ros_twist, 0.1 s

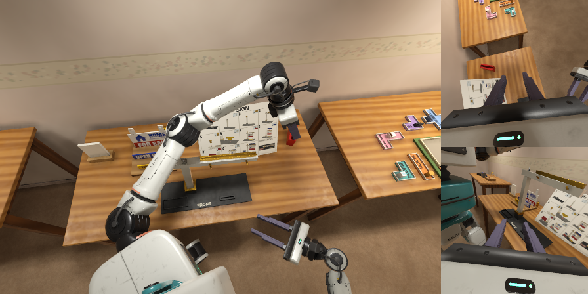R 392 26 212, -41 86 -31, 90 43 0, 46. L 648 182 430, 41 -28 -87, -55 -84 1, 46. Base. Camera 189 11 1008, 31 39 -87, 81 -59 2

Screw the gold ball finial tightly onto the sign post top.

right_twist: {linear: {x: 0.000, y: 0.000, z: 0.000}, angular: {x: 0.00, y: 0.00, z: 0.00}}
right_gripper: {position: 0.046}
left_twist: {linear: {x: 0.000, y: 0.000, z: 0.000}, angular: {x: 0.00, y: 0.00, z: 0.00}}
left_gripper: {position: 0.046}
cmd_vel: {linear: {x: 0.000, y: 0.000}, angular: {z: 0.06}}
